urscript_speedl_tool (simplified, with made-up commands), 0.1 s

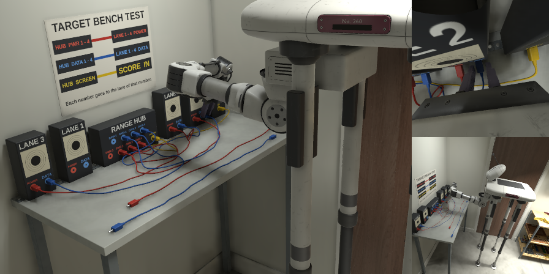R -36 547 1754, -34 89 29, 66 0 75, 25. Base. Camera 1450, -2 35 94, 100 7 0

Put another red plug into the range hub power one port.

speedl(in_tool([-0.077, 0.030, -0.102, -0.29, 0.00, 0.58]), a=5)
rq_move(197)
set_base([0.000, 0.000, 0.00])
